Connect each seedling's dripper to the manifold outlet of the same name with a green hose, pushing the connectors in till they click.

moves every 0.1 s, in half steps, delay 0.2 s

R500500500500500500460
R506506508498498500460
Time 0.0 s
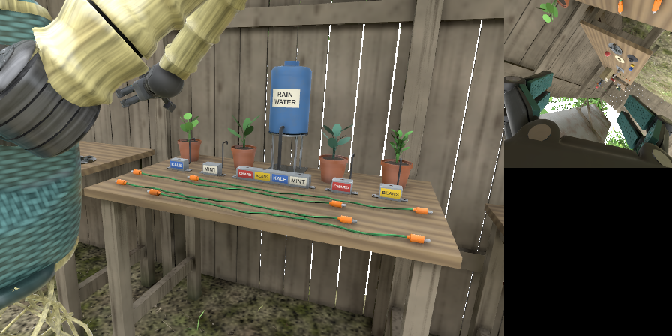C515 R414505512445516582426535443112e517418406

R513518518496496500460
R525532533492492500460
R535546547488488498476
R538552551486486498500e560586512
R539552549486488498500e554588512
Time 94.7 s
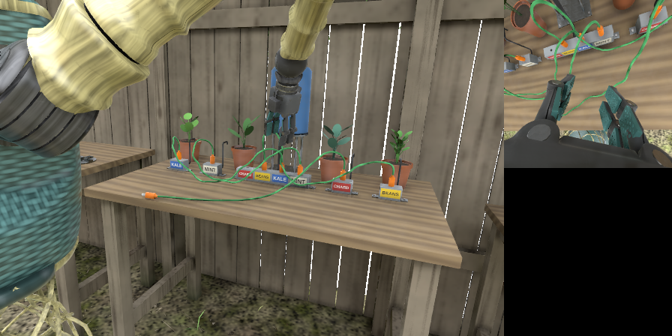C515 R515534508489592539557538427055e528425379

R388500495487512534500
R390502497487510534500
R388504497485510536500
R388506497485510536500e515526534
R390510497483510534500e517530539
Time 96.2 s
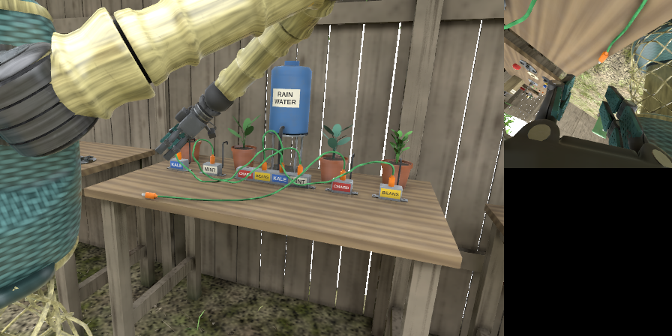C515 R431550505426566513500519402055e536452416

R472576501481508523500e527618527
R488562502485508518500
R494544502490506512500
R498528502
R498514500
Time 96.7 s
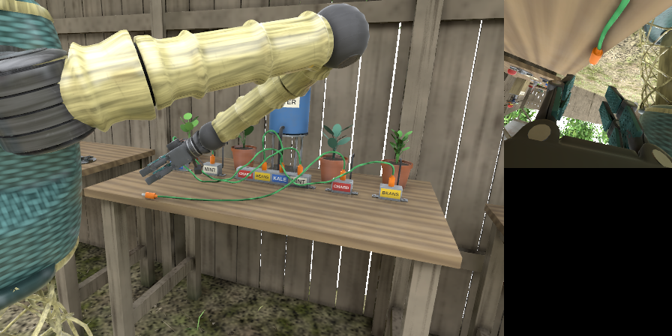C515 R422569505415551508491501400055e540478424

hold
hold
R500500500
hold
R500506500500500504475
R502520504500500508500
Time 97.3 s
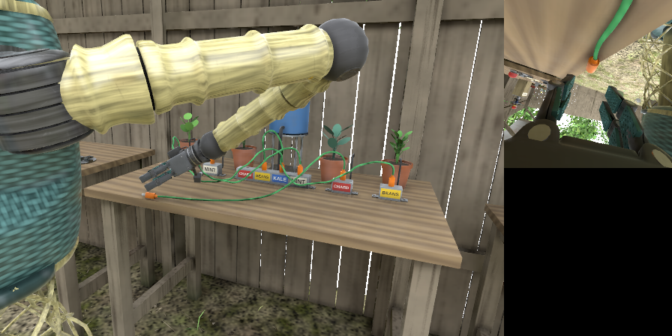C515 R422572505414550508491500400055e541479425

R504530506500500510500
R504534508502500510500
R502530504502500508500
R500524502
R500516500
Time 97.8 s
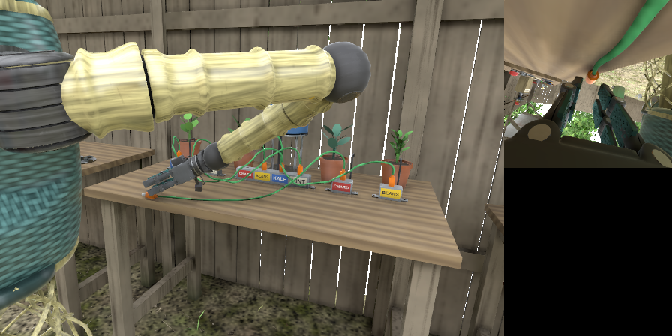C515 R423579506410543508491500400030e543492424

R498510500
R498506500
hold
hold
R500500500500500500470
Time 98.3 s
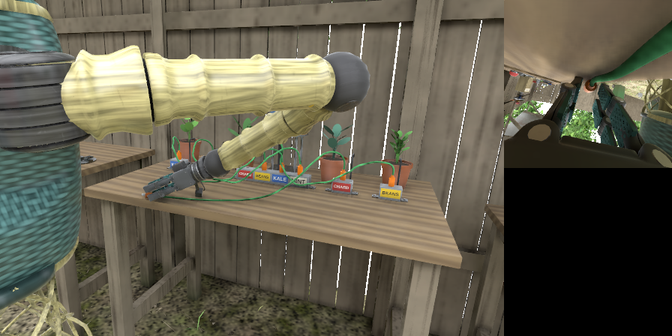C515 R423582506410543508491500400030e543494425

hold
hold
hold
hold
hold
hold
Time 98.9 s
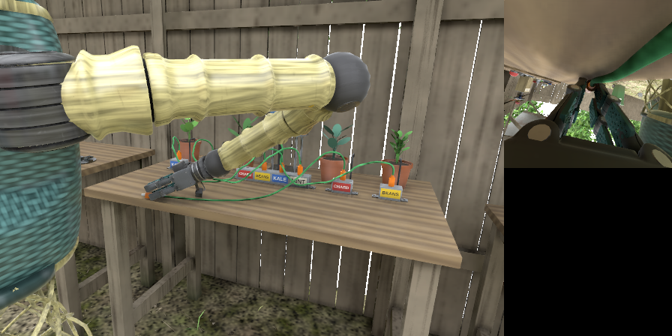C515 R423582506410543508491500400017e543494424

hold
R500484500500500498500
R500466500502498496500
R500446500508496490500e496444494
R500430502516494484500e494420488
R506418506521492479500e484392490
R508410508523492473500e474374487
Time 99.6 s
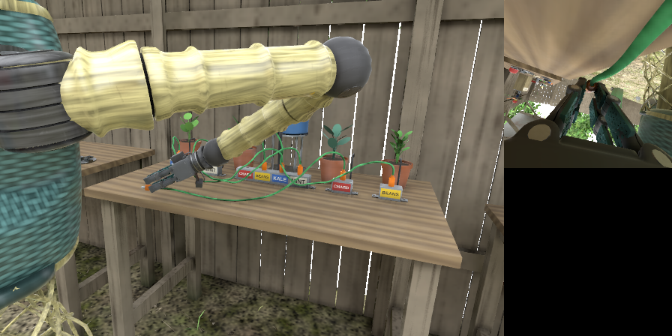C515 R423571506413548509493507400017e542482423

R514408514525492471500e468370483
R521412519525492471500
R529420525523492471500
R537426531521492471500
R543432537521490471500
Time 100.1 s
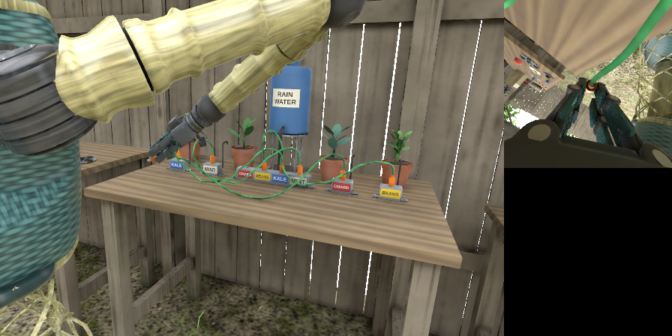C515 R428548511427567516506529405017e533449418

R549440541521492469500e457420481
R555450548521492469500
R558460552519492469500
R562470554519492467500
R564478556517492466500
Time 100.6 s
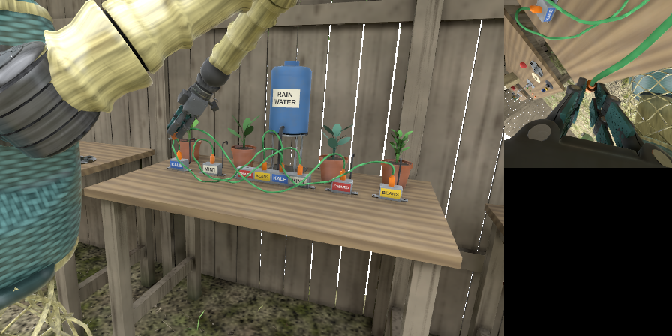C515 R443532523447581525524543413017e522428414

R566484558517490466500e457460517
R568492558515490464500e459466521
R570498558515488464500
R570502558513488464500
R570508560511486464500
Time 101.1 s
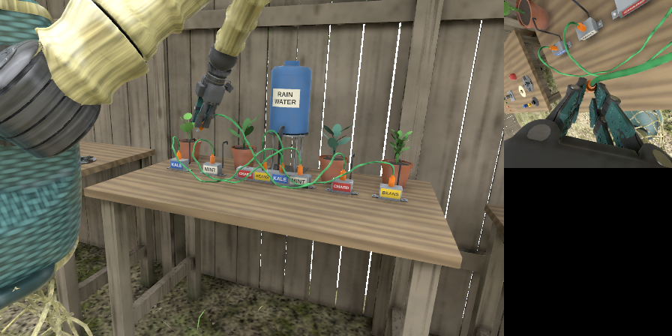C515 R461529538470589534546544423017e511418418

R568514560511486464500
R568524558509484466500e467498545
R568530556509482466500e473506549
R566544552507482466500e470510555
R561556548507482468500
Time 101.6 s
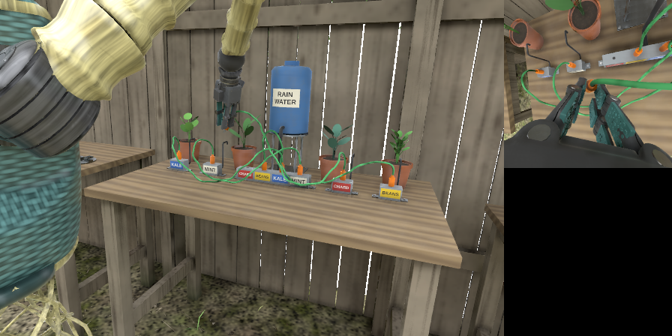C515 R480533553493592539569533436017e503417430

R551570542505478468500
R541578533505476468500
R529582521505478470500e442512568
R518578513505480474500
R508564504503482478500
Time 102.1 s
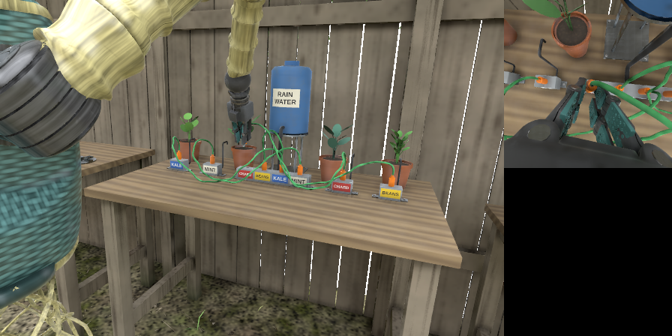C515 R494551564511589544587513453017e493421446

R502548500500486484500
R500532498500492490500
R500520500
hold
hold
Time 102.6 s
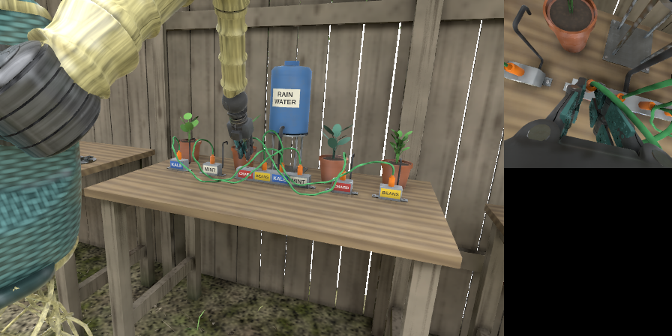C515 R495562564517587547593502463017e479422457

hold
hold
hold
hold
hold
